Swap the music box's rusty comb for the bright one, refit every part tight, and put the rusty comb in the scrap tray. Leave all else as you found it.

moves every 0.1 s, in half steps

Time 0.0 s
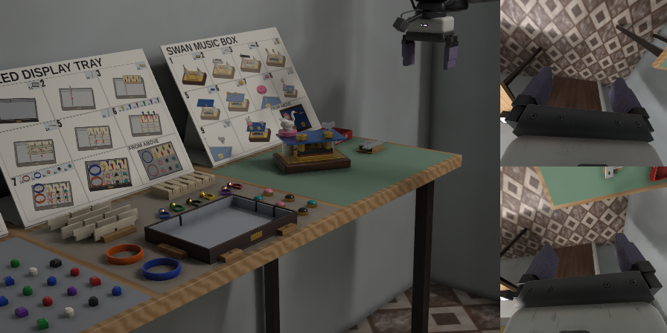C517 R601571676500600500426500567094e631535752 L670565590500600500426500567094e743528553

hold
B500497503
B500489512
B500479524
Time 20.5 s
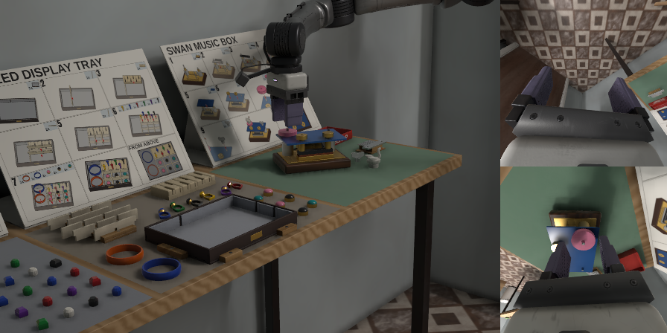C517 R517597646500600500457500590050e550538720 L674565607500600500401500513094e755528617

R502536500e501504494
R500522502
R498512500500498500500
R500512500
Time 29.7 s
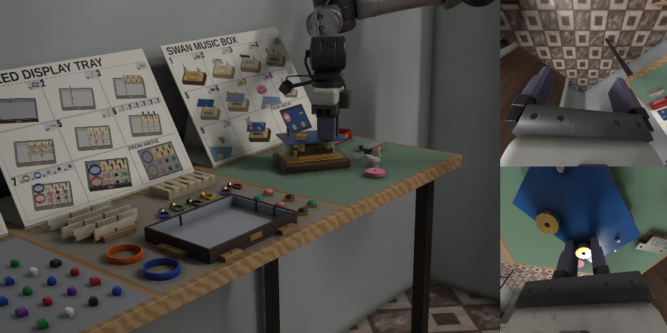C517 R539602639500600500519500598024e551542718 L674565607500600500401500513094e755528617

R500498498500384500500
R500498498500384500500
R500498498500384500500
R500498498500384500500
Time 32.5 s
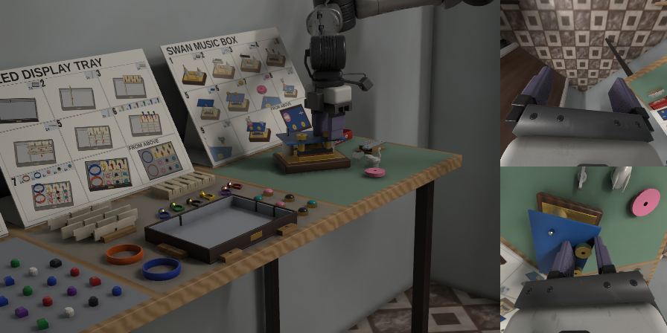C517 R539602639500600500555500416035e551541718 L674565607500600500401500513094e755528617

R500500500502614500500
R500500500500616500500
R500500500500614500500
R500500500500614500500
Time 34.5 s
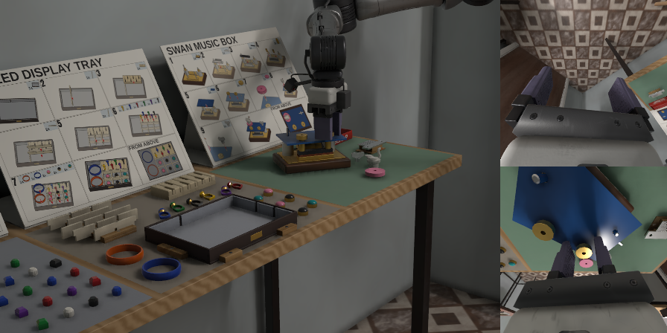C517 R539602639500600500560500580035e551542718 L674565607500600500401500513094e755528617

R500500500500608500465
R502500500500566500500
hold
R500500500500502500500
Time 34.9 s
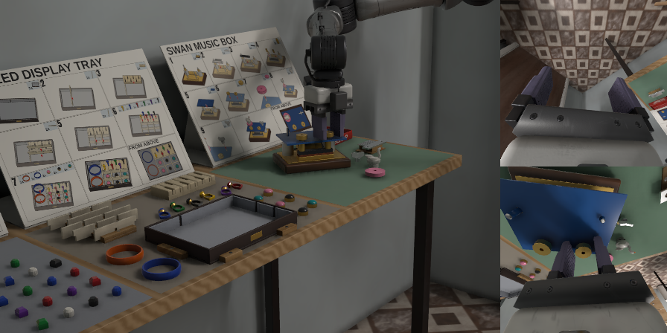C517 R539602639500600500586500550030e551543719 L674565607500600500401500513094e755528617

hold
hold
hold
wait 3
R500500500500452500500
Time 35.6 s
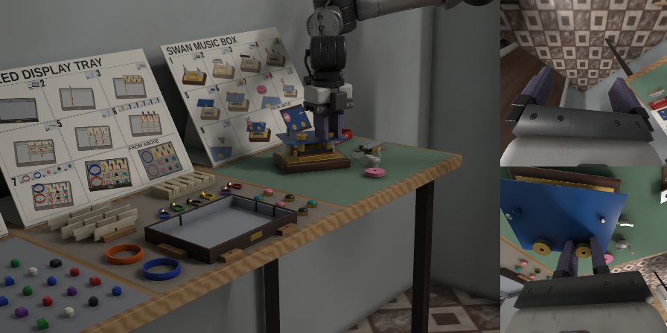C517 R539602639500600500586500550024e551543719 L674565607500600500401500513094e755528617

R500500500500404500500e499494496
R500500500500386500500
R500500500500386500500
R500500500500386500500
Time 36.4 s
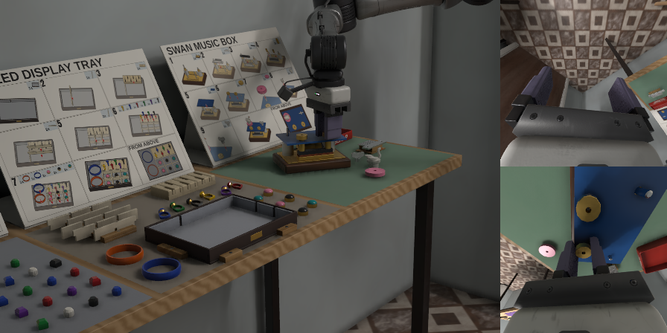C517 R539602639500600500442500582024e551542718 L674565607500600500401500513094e755528617

R500500498500384500500
R500500498500386500500
R500500498500386500500
R500500498500386500500
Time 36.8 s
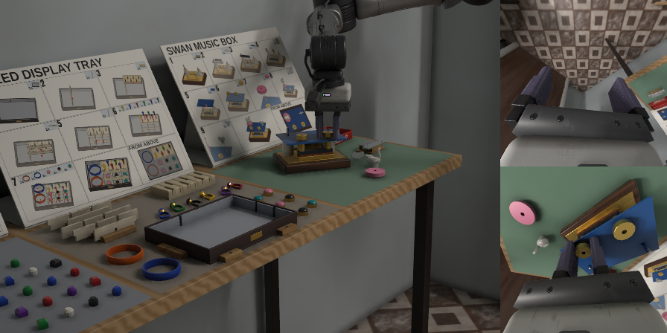C517 R539602639500600500402500519024e551542719 L674565607500600500401500513094e755528617

R500500498500384500500e498490500
R500500498500384500500
R500500498500386500500
R500500498500386500500
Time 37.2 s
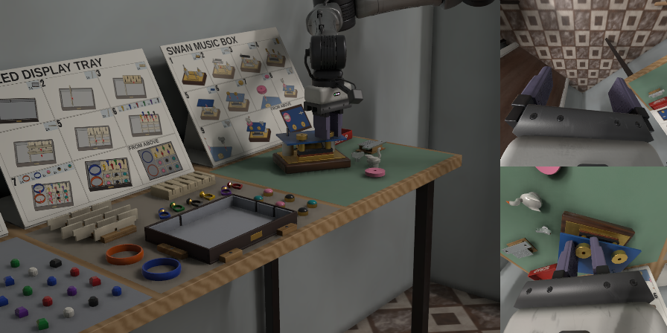C517 R539602639500600500430500429024e551540718 L674565607500600500401500513094e755528617

R502500498500386500500
R502500498500386500500
R502500498500384500500
R502500500500384500500
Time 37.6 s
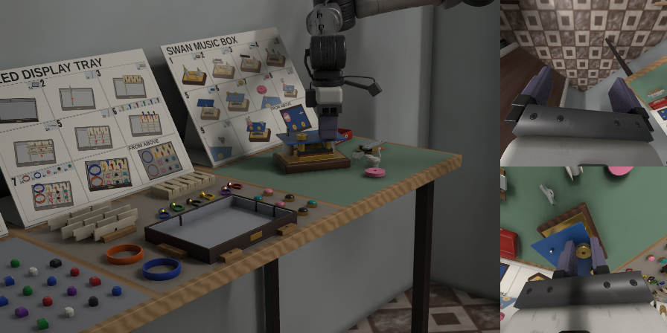C517 R539602639500600500509500400024e551541718 L674565607500600500401500513094e755528617

R500500500500386500500
R500500500500386500500
R500500500500394500511
R500500500500434500500
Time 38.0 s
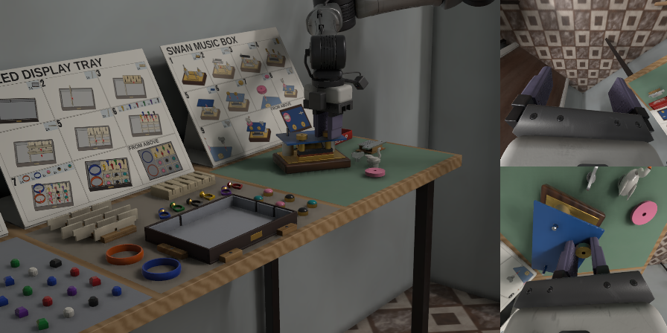C517 R539602639500600500575500434024e551541718 L674565607500600500401500513094e755528617

R500500500500476500500
hold
hold
hold
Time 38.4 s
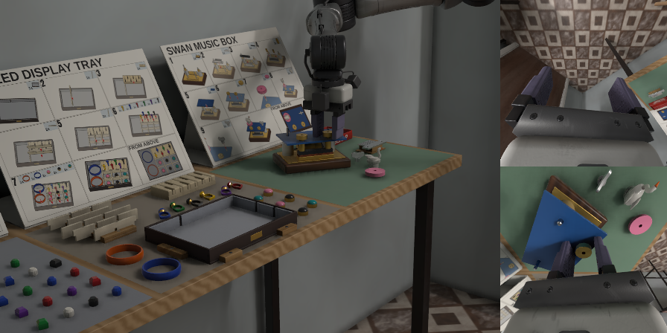C517 R539602639500600500587500450035e551541718 L674565607500600500401500513094e755528617

R500500500500508500500
R500500500500548500500
R500500500500592500500
R500500500500610500500
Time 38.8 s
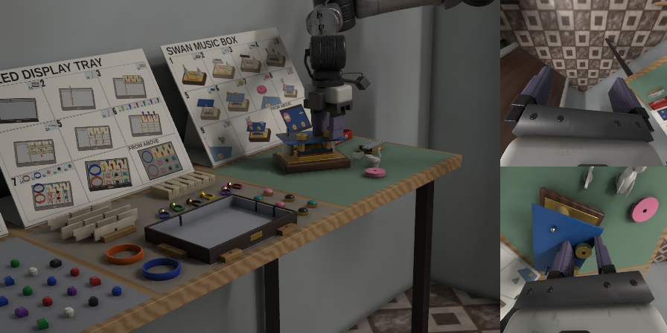C517 R539602639500600500571500430035e551541718 L674565607500600500401500513094e755528617

R500500500500614500500
R500500500500616500500e500496498
R500500500500616500500
R500500500500614500500
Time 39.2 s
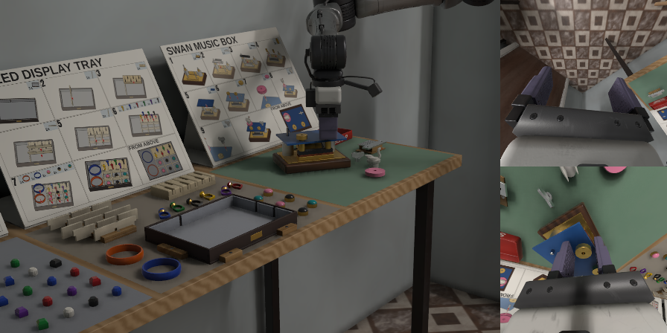C517 R539602639500600500481500402035e551541718 L674565607500600500401500513094e755528617

R500502500500614500500
R500500500500614500500
R500500500500614500500
R500500500500614500500
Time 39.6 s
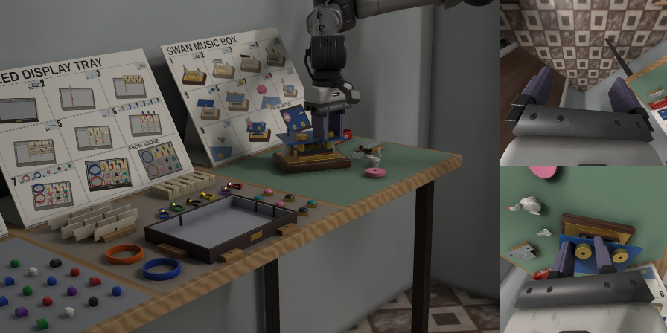C517 R539602639500600500413500451035e551541718 L674565607500600500401500513094e755528617

R500500500500616498500
R500500500500616498500
R500500500500614500500
R500500500500614500500e499498496
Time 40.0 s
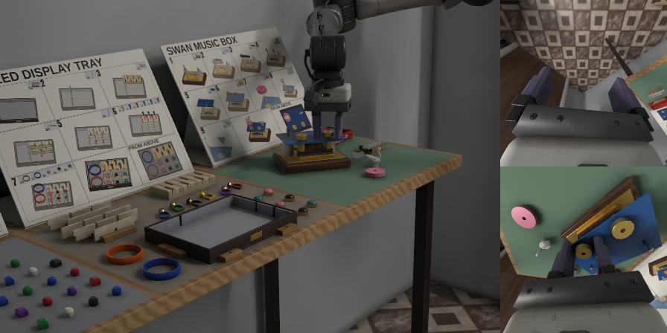C517 R539602639500600500403500525035e551542719 L674565607500600500401500513094e755528617

R500500500500614500500
R500498500500614500500
R500500500500614500500
R500500500500614500500
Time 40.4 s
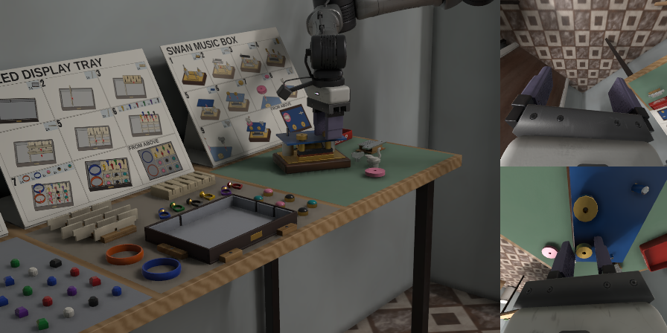C517 R539602639500600500467500594035e551542718 L674565607500600500401500513094e755528617

R500500500500614500500
R500500500500616500500
R500500500500616500500
R500500500500614500500e500496498
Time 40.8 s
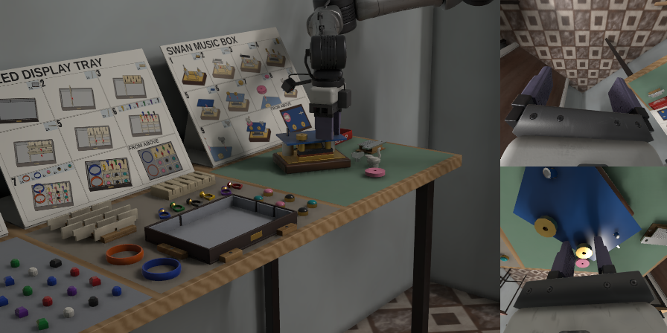C517 R539602639500600500551500586035e551543718 L674565607500600500401500513094e755528617

R500500500500606500465
R500500500498566500500
hold
R500500500500504500500
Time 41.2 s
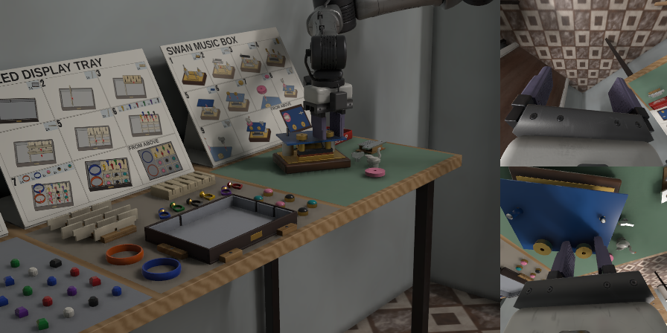C517 R539602639500600500587500550035e551542719 L674565607500600500401500513094e755528617

hold
hold
hold
hold
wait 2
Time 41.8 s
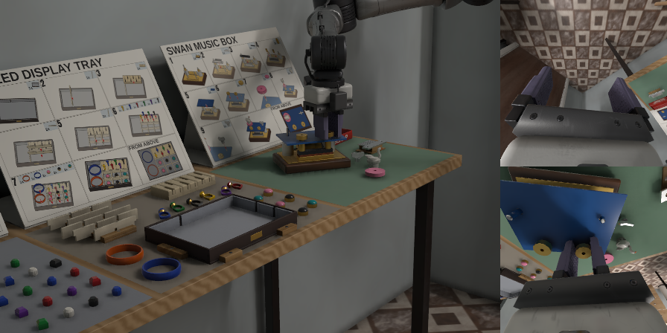C517 R539602639500600500587500549024e551542718 L674565607500600500401500513094e755528617

R500498500500450500500
R500498500500402500500
R500498500500386500500
R500498500500386500500
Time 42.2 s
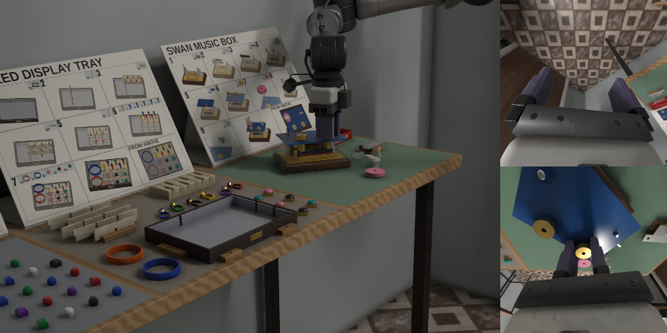C517 R539602639500600500545500589024e551542719 L674565607500600500401500513094e755528617

R500498500500386500500
R500498500500386500500
R500498500500384500500
R500498498500384500500
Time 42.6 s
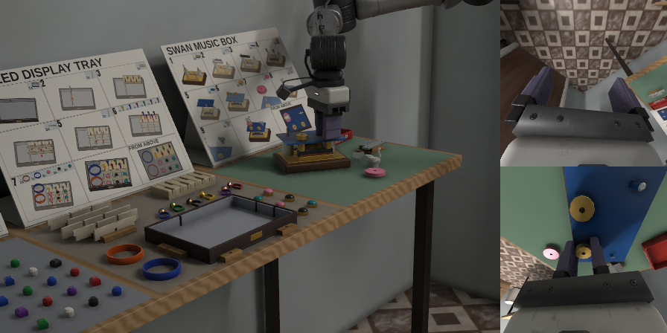C517 R539602639500600500451500587024e551542719 L674565607500600500401500513094e755528617

R500498498500386500500
R500498498500386500500
R500498500500386500500e498490500
R500500500500386500500
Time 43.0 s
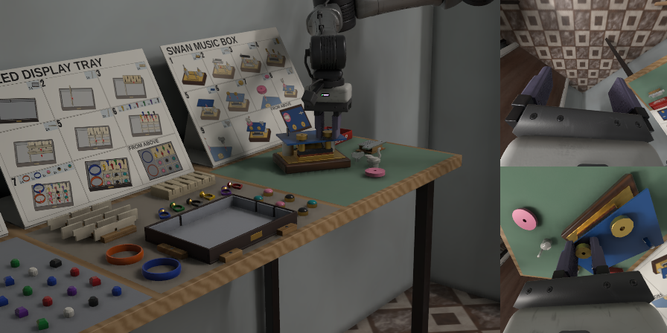C517 R539602639500600500402500519024e551541719 L674565607500600500401500513094e755528617

R500498498500386500500
R500498498500384500500
R500498498500384500500
R500500500500384500500
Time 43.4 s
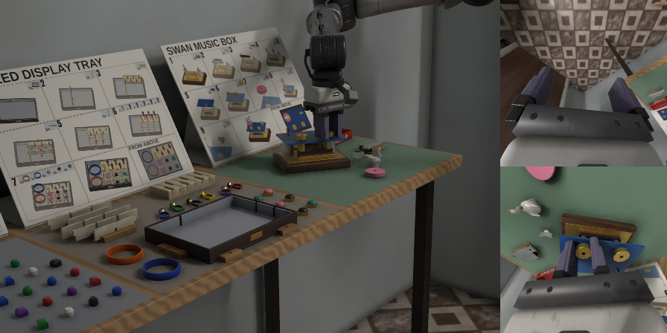C517 R539602639500600500423500436024e551541718 L674565607500600500401500513094e755528617

R500500500500386500500
R500498500500386500500
R500498500500386500500
R500498498500384500500
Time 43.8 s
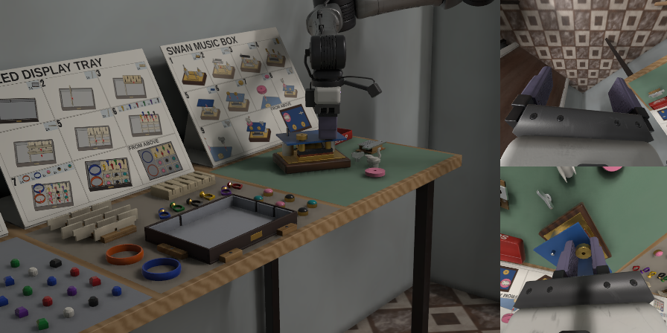C517 R539602639500600500499500400024e551541718 L674565607500600500401500513094e755528617

R500498498500384500500
R500498500500386500500
R500498500500386500500
R500498500500394500511
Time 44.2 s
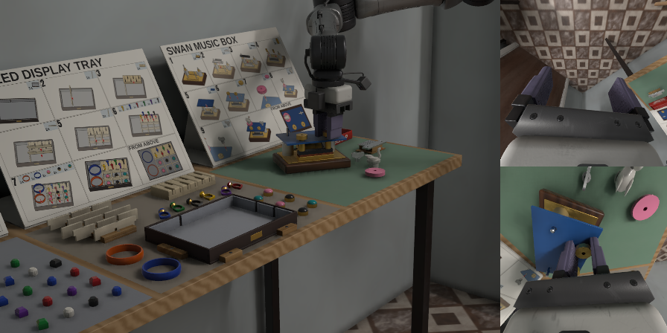C517 R539602639500600500576500434024e551541718 L674565607500600500401500513094e755528617

R500498500500434500500
R500498500500476500500
R500500500
R500502500500508500500
